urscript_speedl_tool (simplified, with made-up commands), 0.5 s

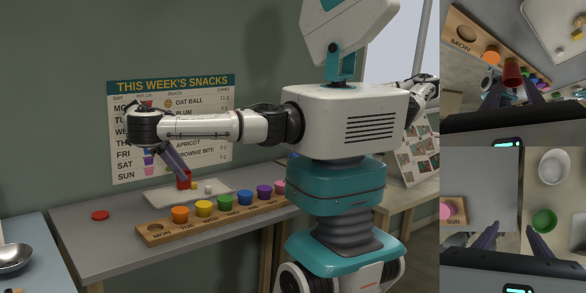R 468 506 1477, 0 100 0, 90 0 43, 75. L -105 470 1193, 61 79 -4, 8 -1 100, 52. Base. Camera 633, 1 30 95, 100 -2 0

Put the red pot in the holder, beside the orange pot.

right: speedl(in_tool([0.000, 0.000, 0.000, 0.00, 0.00, 0.00]), a=5)
right: rq_move(106)
left: speedl(in_tool([0.128, -0.180, -0.006, 0.22, 0.01, 0.29]), a=5)
left: rq_move(164)
set_base([0.000, 0.000, 0.000])
